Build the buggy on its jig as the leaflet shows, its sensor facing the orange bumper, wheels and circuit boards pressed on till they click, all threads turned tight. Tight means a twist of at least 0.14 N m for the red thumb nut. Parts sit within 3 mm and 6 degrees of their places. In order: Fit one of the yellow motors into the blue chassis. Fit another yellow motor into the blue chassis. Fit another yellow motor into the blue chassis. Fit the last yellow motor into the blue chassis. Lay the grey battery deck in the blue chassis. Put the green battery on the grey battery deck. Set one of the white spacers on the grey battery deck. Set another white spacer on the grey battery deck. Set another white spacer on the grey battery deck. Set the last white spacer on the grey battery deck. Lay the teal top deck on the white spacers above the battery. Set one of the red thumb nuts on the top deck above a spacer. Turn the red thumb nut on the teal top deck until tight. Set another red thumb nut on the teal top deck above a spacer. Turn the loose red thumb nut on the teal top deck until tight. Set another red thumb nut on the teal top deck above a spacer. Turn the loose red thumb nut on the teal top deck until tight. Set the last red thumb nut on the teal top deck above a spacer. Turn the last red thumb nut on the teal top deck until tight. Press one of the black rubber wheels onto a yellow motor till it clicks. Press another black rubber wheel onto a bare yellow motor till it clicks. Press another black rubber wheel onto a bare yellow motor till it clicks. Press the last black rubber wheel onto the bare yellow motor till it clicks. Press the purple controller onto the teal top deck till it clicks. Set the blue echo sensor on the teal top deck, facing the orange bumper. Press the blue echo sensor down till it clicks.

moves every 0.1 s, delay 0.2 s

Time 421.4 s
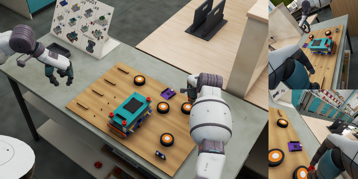C547 R556763482500600506493494600005t521538654i525571655m509555579e544726342 L419735476498600501401498490014t521466653i523418655m509445593e286717467

R437484508499476501500e491499521
R437486508499476501500e489499524
R437484508499476501500e487498526
R436485508499476501500e484498531
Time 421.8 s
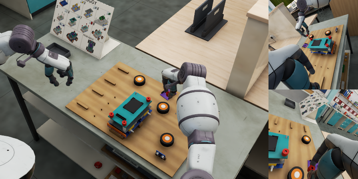C547 R527756485498600504456495590005t521538654i525571655m509555579e540725351 L419735476498600501401498490014t521466653i523418655m509445593e286717467

R441487508499477501500e483498530
R448488507499480501500e483497529
R461498505499485501500e487502522
R475507504500490501500
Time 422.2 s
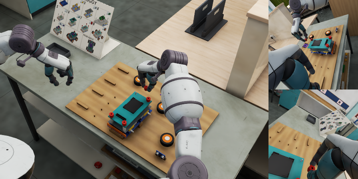C547 R503750488497600502430496571005t521538654i525571655m509555579e534724362 L418735476498600501401498490014t521466653i523418655m509445593e286717467

R489515501
R496517500
R499512500t503511497m500501499
hold
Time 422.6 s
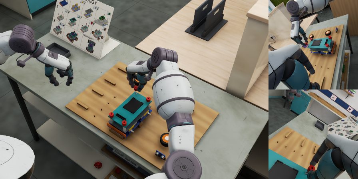C547 R496755489496600502424496565005t521538654i525571655m509555579e532727365 L419735476498600501401498490014t521466653i523418655m509445593e286717467

hold
R500500500
hold
hold
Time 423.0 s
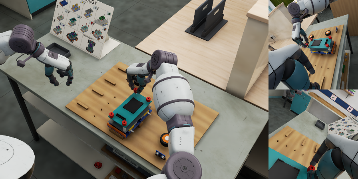C547 R496756489496600502424496565006t522537653i525571655m509556578e532728365 L418735476498600501401498490014t521466653i523418655m509445593e286717467

hold
hold
R501500500
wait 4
R501500499503500503500
R501501499504500504500
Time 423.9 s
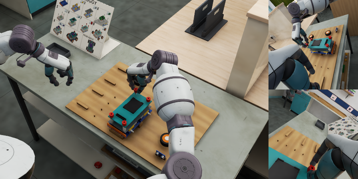C547 R496756489496600502424496565006t522537653i525571655m509556578e532728365 L418735476498600501401498490014t521466653i523418655m509445593e286717467

R502503499503500503500
R500503500
R500504500
R499505500
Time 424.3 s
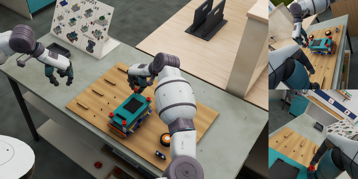C547 R496757489492599506424490564006t522537653i525571655m509556578e534731363 L419735476498600501401498490014t521466653i523418655m509445593e286717467

R500505500
R500505500
R500504500
R500503500
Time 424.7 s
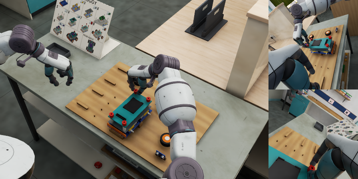C547 R496759489492599506424490564006t522537653i525571655m509556578e534732363 L418735476498600501401498490014t521466653i523418655m509445593e286717467

R500500500
hold
hold
hold
Rt501510498i501489496
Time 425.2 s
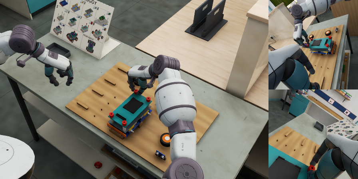C547 R496759489492599506424490564006t522537653i525571655m509556578e534732363 L418735476498600501401498490014t521466653i523418655m509445593e286717467

hold
Rt501505499i501496499m500500501
Rt500496500i501505500m500500503
Rt498496500i502505500m500500504
Rt493498500i506502500
Rt488503500i511497500m500500503
Rt487507500i513493500
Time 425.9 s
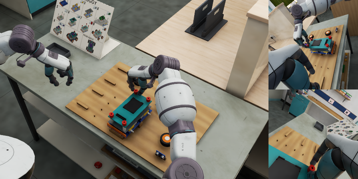C547 R496759489492599506424490564010t521534654i525574655m509556581e534732363 L418735476498600501401498490014t521466653i523418655m509445593e286717467

Rt491509500i509492500m500500502
Rt499509499i502492499
Rt506510499i495490498m500500502
Rt509510499i493489497
